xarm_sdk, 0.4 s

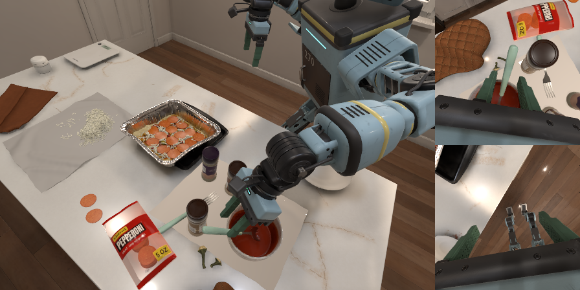R 428 56 228, 0 0 -100, 0 -100 0, 110. L 613 614 129, 48 19 -85, 13 -98 -15, 38. Camera 705 781 611, -16 -62 -76, -98 17 7
right.set_servo_cartesian([428.2, 55.6, 228.4, -180.0, 0.0, 0.0])
right.set_gripper_position(850)
left.set_servo_cartesian([613.3, 613.6, 128.6, -170.1, -29.8, 2.6])
left.set_gripper_position(293)

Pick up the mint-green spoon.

right.set_servo_cartesian([428.3, 55.4, 228.5, -180.0, 0.0, 0.0])
left.set_servo_cartesian([627.1, 619.1, 100.6, -169.8, -31.3, 2.7])
left.set_gripper_position(270)
